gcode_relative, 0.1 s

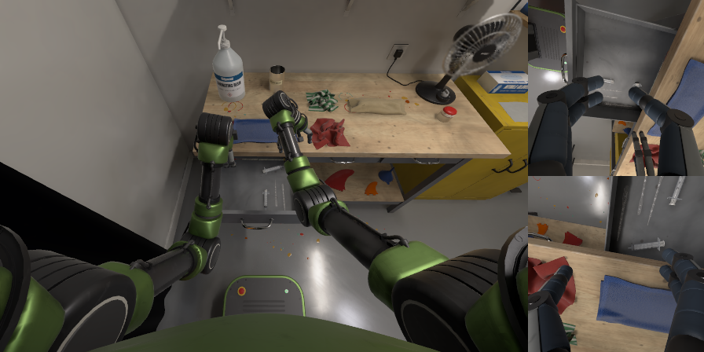R 671 -131 986, 1 -9 -100, -23 97 -9, 114, tips 0 -66 145, 12 65 147, -12 65 147. L 546 123 1061, 4 -2 -100, 99 10 4, 32, tips 0 25 145, 12 -24 147, -12 -24 146. Base. Head 0 58. Camera 104 0 1645, 53 0 -85, 0 -100 0

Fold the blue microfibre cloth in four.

T1 G91 G1 X-0.3 Y0.1 Z0.2 A0.0 B0.0 C0.0 S114.7
T2 G91 G1 X0.2 Y0.1 Z0.4 A0.2 B0.0 C-0.1 S31.7
